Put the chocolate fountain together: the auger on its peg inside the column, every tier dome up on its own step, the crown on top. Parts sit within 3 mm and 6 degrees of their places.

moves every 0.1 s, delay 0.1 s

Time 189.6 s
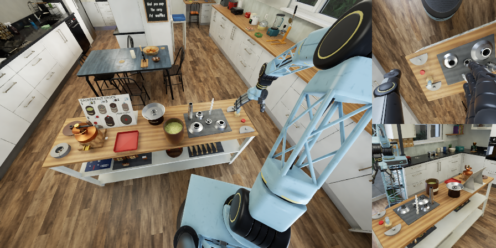C554 R615663406500600500403500523153t500408676i530590678m500590678r470590678e589525316

hold
B503500504
B510500515
B519501531
R498501503 B528501547
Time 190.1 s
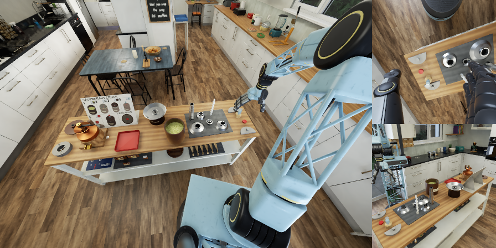C554 R615663406500600500403500524153t500408676i530590678m500590678r470590678e589525315

R497501502 B535502558
R498500501 B541502565
B543503570
B543503569
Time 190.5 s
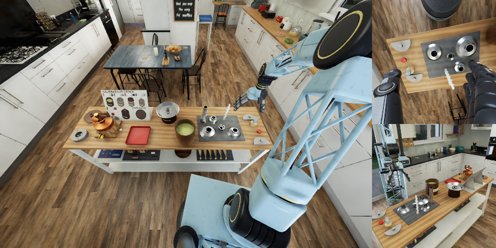C554 R615663406500600500403500523153t500408676i530590678m500590678r470590678e590525313

B540502565
B536502555
B528501545
B519501531
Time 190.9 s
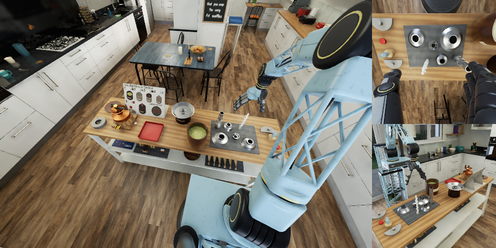C554 R615663406500600499403500524153t500408676i530590678m500590678r470590678e590525314

R501499498 B509500514
R503499497
hold
hold
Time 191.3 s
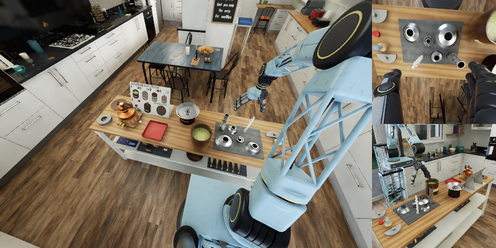C554 R615663406500600499403500524153t500408676i530590678m500590678r470590678e589525316

hold
hold
hold
hold
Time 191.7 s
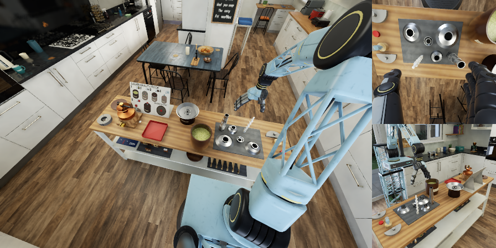C554 R615663406500600500403500524153t500408676i530590678m500590678r470590678e589525316

Ri500505498r500505498
Ri500516492r500516492
Ri500522488r500522488
Ri500523486r500523486
Ri500516489r500516489
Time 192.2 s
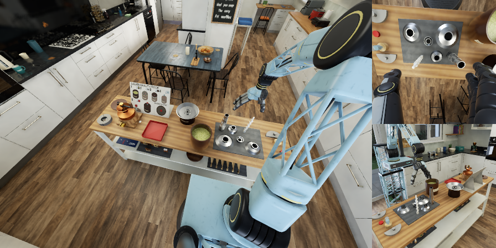C554 R615663406500600500403500524153t500408676i530603672m500590678r470603672e589525316

Ri500513490r500513490
Ri500509493r500509493
hold
Rt500502500m500499500
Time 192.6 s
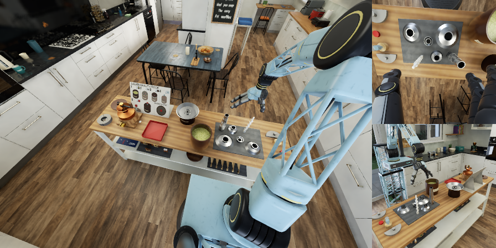C554 R615663406500600500403500524153t500407676i530622659m500590678r470622659e589525316

R501501500t500505500m500495500
R502501500t500508500m500492500
R503502500t500510500m500490500
R504503500t500511500m500490500
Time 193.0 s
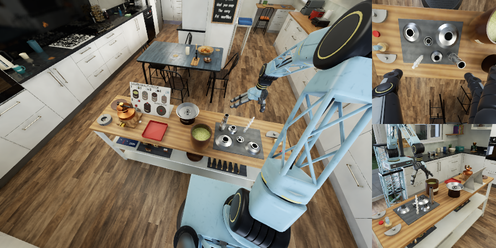C554 R616663406500600500403500524150t500412676i530625657m500585679r470625657e589526316

R505505501500500501500t500509500m500490500
R507506501t500507499m500490499
R508507501t500506499m500490499
R510508501501500501500t500506499m500490499
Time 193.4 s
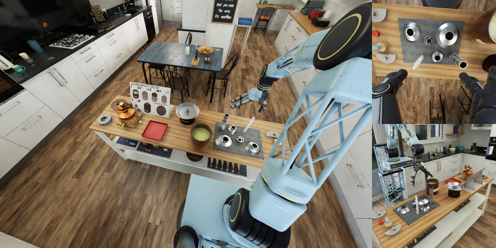C554 R618665406499600499403499524126t500423676i530625657m500572678r470625657e591527317

R511509501t500507500m500489500
R514511501501500502500t500508500m500489500
R514512502t500508500m500488500
R515512502500500502500t500509500m500488500
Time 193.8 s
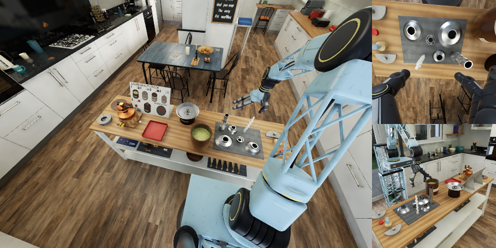C554 R622669407497600500403497524106t500430676i530625657m500559678r470625657e595529319

R515512502500500502500t500509500m500488500
R515512502501500502500t500509500m500488500
R515512502t500509500m500488500
R514512501501500501500t500509500m500488500
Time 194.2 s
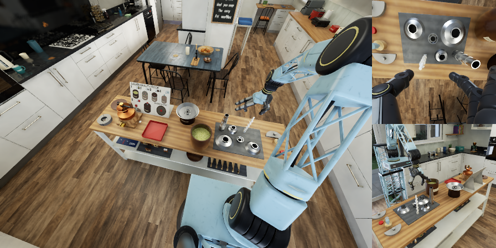C554 R628674407495600501403495523083t500440676i530625657m500545678r470625657e600533321

R513512502t500509500m500488500
R514512502500500501500t500510500m500488500
R512511501500500501500t500511500m500496500
R511509501t500512500m500496500
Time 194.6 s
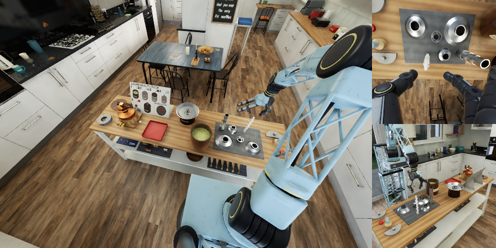C554 R633679408493600501403493523059t500450676i530625657m500531678r470625657e605537323

R509507501t500512500m500498500
R508507501t500512500
R506505501t500512500
R505504500t500504499i500499501m500492499r500499501
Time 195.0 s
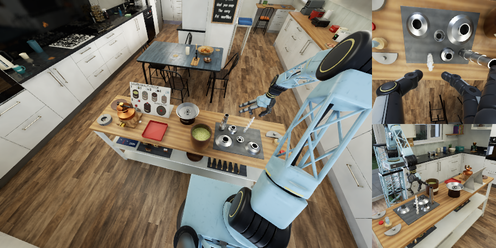C554 R637682409493600501403492523042t500462676i530625657m500528678r470625657e608540325

R503502500t500501500i500500499m500500501r500500499
R502502500t500502500i500500499
R501501501t500506499i500499500m500496499r500499500
Rt500504500i500501499m500501500r500505496
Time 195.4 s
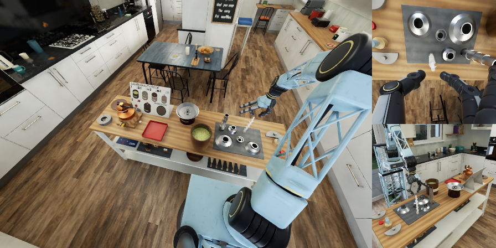C554 R639684409493600501403493523035t500467676i530623658m500526678r470622659e609541325

R500500500t500502500i500501500r500505496
hold
hold
R500504499t500503500m500497500
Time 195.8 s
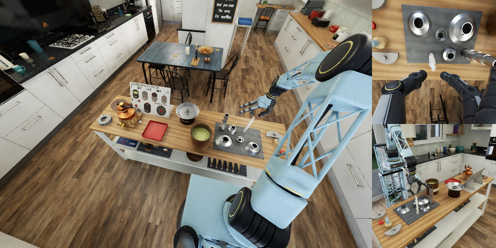C554 R639684409493600501403493523032t500471676i530626656m500526678r470624658e609541325

R499510499t500505500m500495500
R499519499m500495500
R499524500t500505500m500495500
R500521500t500505500m500495500
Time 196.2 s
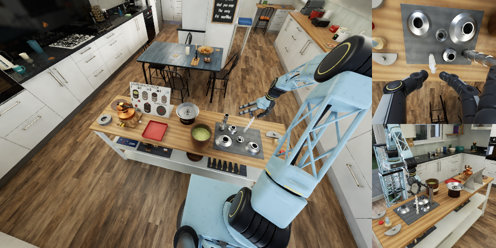C554 R639688409493600501403493523025t500475676i530625657m500522678r470625657e610543327

R500515500m500495500
Rt500505500m500495500
R500502499t500504500m500495500
Rt500504500m500495500
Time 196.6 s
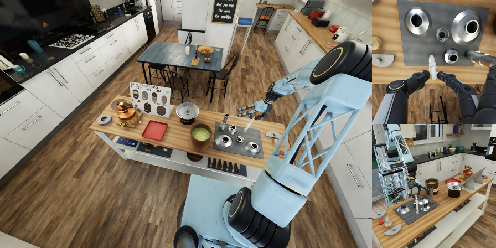C554 R639694409493600501403493523014t500479676i530625657m500517678r470625657e612547329

Rt500504500m500495500
Rt500502499m500496498r500499500
Rt500507497i500497503m500488494r500496503
Rt500512494i500493506m500480490r500493506
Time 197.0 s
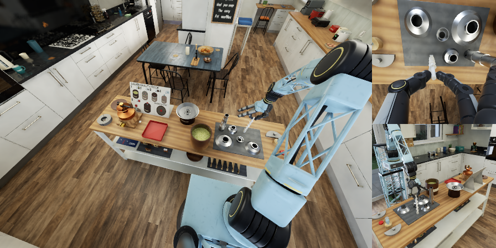C554 R639694408493600501403493523009t500482676i530625657m500514678r470624658e612546329

R500499500t500513494i500491508m500479490r500492506
R500494500t500513495i500492507r500492506
R500487500i500492506r500492506
R499476500i500492506r500492505
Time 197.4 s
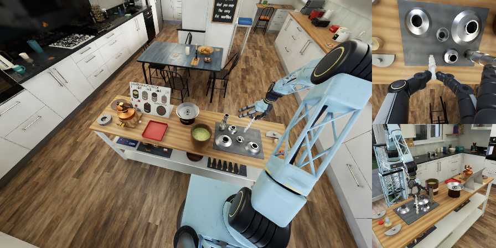C554 R639693408493600501403493523006t500483675i530616665m500513677r470615664e612546328

R498468501i500494504r500492505
R492462502i500495503r500492505
R487461504r500492505
R485469504i500496502r500492505
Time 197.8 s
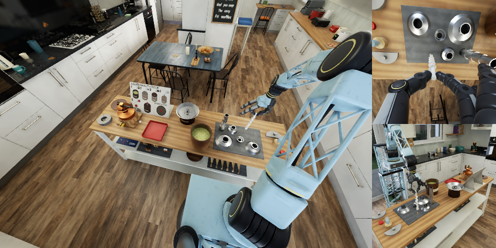C554 R637680409493600502403493523006t500483675i530607670m500513677r470606670e609540324

R488481504i500495503r500491504
R494493502i500494503r500493503
hold
R500500500i500496502r500498501
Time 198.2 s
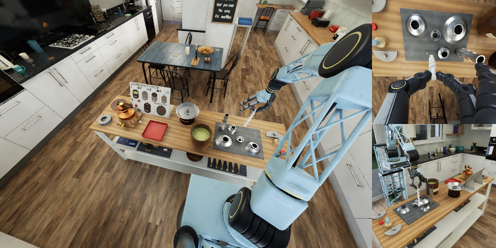C554 R633673410493600501403493523006t500483675i530602673m500513677r470596675e604536322

Ri500496502
hold
R500496500
R500489500
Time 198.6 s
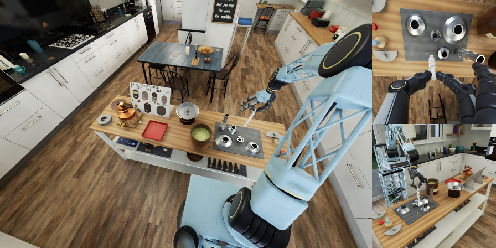C554 R633673410493600501403493523006t500483675i530598675m500513677r470595676e605536322

R500475500i500498501
R500460499500501500500e488484487
R500448500
R499443500500502500500
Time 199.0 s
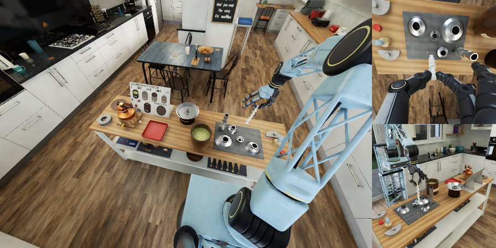C554 R633661410493600502403493524006t500483675i530596676m500513677r470595676e602532318

R499442500
R499442501500502500500
R493447502
R484456505499502500500
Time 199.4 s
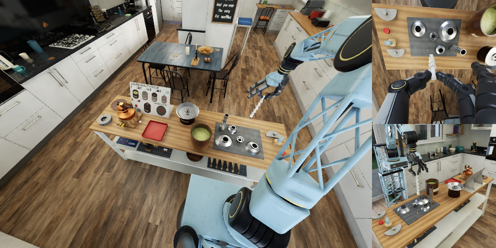C554 R633638411493600502404493527006t500483675i530596676m500513677r470595676e597525311

R473471509
R462486512
R454499514500502501500
R449508515
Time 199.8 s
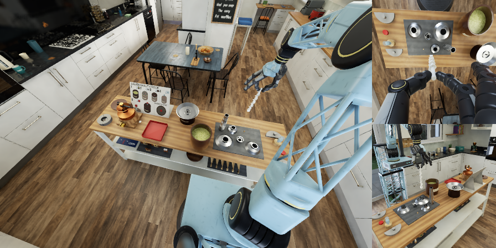C554 R620627414493600502404493528006t500483675i530596676m500513677r470595676e591522309

R446514516500502500500
R445516517500502500500
R445516517500502500500
R446515517500502500500
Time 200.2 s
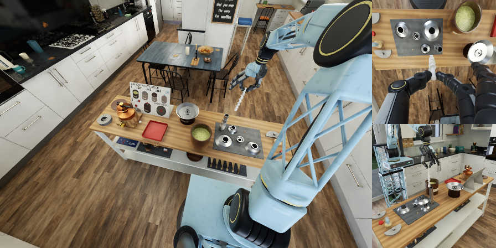C554 R599633421493600502405493531006t500483675i530596676m500513677r470595676e584522313

R446515517500502500500
R446515517500502501500
R446515517501502501500
R446514516501502500500
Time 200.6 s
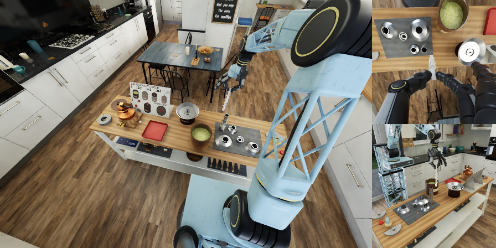C554 R577639428493600502406493534006t500483675i530596676m500513677r470595676e577525319

R446515516500502500500
R445515517500502500500
R446516517
R446515516501502501500
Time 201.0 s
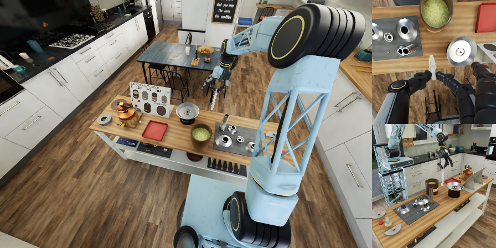C554 R555645435494600502407493537006t500483675i530596676m500513677r470595676e569529327

R446515516
R446516517501502500500e472516518
R447518516e470519519
R447519516500502500500
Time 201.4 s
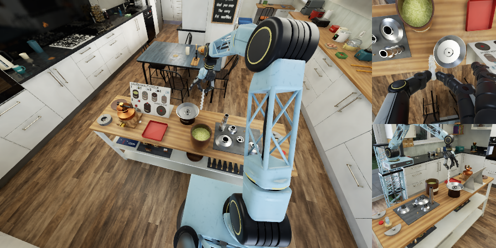C554 R533652442493600502408493539006t500483675i530596676m500513677r470595676e559535335

R448519515
R451519515
R459517513501501501500
R471512509
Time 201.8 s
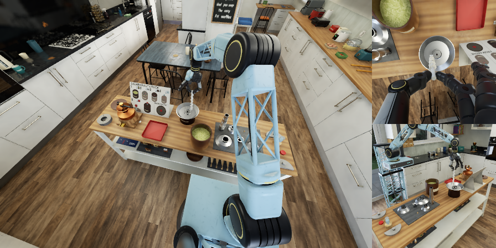C554 R512659448494600502409493541006t500483675i530596676m500513677r470595676e548545343

R485506505
R494502501501500500500
R499499500
hold
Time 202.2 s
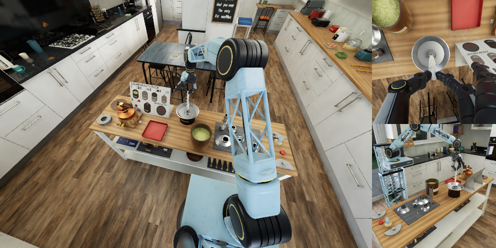C554 R506662450494600503409493541006t500483675i530596676m500513677r470595676e544549346

hold
hold
hold
R500504500
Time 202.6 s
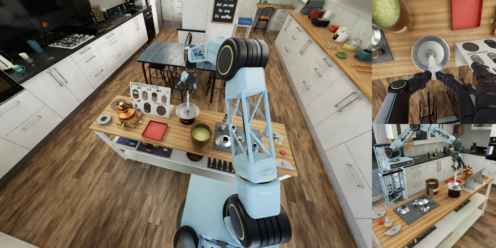C554 R506662450493600503409493541006t500483675i530596676m500513677r470595676e544549346

R500509500
R500513500
R500512500
R500510499
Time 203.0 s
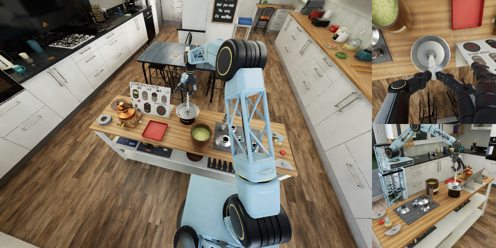C554 R506666450493600503409493541006t500483675i530596676m500513677r470595676e544550347

R500508499
R500505499
hold
R501500500
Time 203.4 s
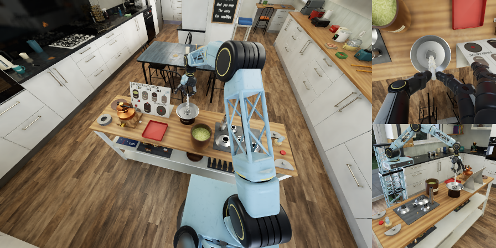C554 R506669450493600503409493541006t500483675i530596676m500513677r470595676e543551348

hold
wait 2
R500503500
R500507500
R500508500
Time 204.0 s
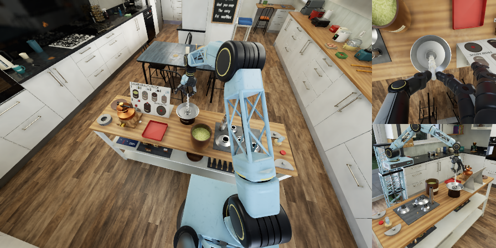C554 R506669450493600503409493541006t500483675i530596676m500513677r470595676e543551348

R500505500
hold
hold
hold
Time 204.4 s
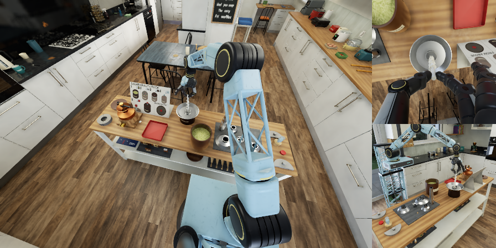C554 R506671450493600503409493541006t500483675i530596676m500513677r470595676e543552349

R500501500t500507497m500490496
Rt500499500m500499500
R500501499m500501500
Rt500499500
Rt500499500m500501500
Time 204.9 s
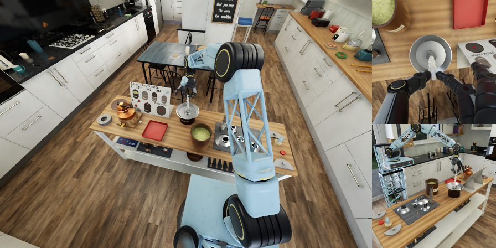C554 R506672450493600503409493541010t500482675i530596676m500514678r470595676e543552349

hold
Rt500495500i500502499m500505500r500502499
R501499500t500489500i500515492m500511500r500515492
R501493500t500487500i500520487m500514500r500520489
R501486499t500487500i500520487m500513500r500517490
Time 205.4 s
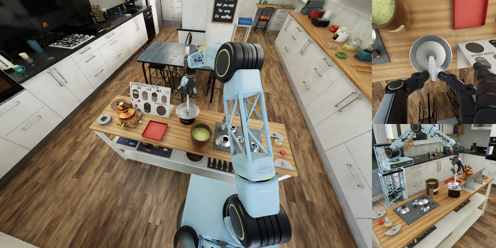C554 R506672450493600503409493541023t500475675i530604672m500521678r470602672e543552349

R505478495t500488500i500515488m500512500r500514490
R511474487t500488500i500510492m500511500r500512491
R522479476500499500500i500506495m500509500
R531487466t500495500i500504497m500505500r500505496
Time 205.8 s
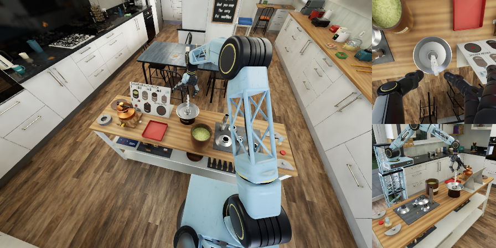C554 R509663447493600503409493541051t500462676i530622659m500536678r470622660e545547345

R538497462499499499500
R541502464499498499500r500501499
R544508470
R547512475499498500500
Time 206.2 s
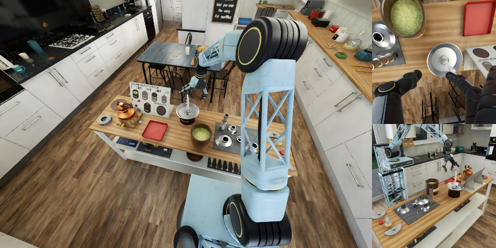C554 R524662432494600503408493539057t500459676i530625657m500539678r470624658e553535335

R550516481499498499500
R550519486499498499500
R550520489
R550521490499499499500
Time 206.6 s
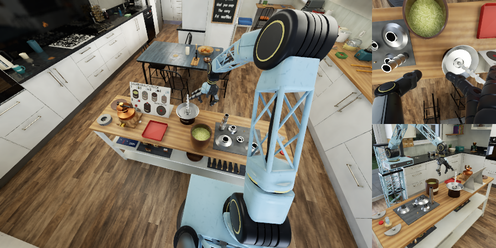C554 R544669425494600502407494537057t500459676i530625657m500539678r470624657e562532331

R551521490499498499500
R550521491500498499500
R550521491500498499500e521505503
R550521490e520506503
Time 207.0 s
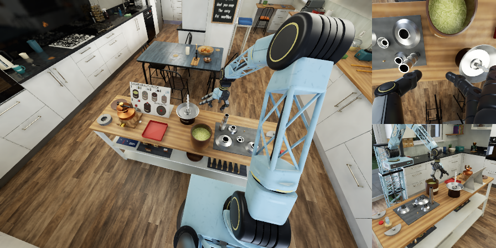C554 R564677421495600502406495535057t500459676i530625657m500539678r470624657e572533331

R547520490
R543518492500499499500
R533513494
R521509496
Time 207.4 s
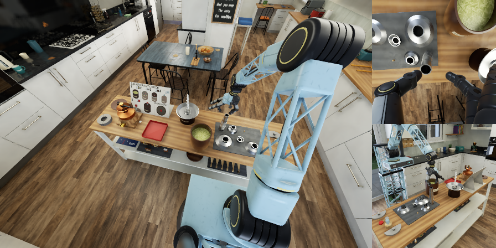C554 R583685417496600501406496533057t500459676i530625657m500539678r470624657e581536332

R509504498500500500500
hold
hold
hold
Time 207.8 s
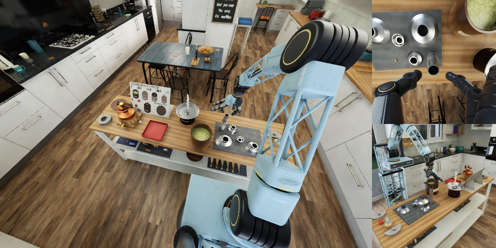C554 R586687416496600501406495533057t500459676i530625657m500539678r470624657e584537333

R500504500t500501500m500498500
R500510500t500505500m500495500
R500519500
R500524500m500495500
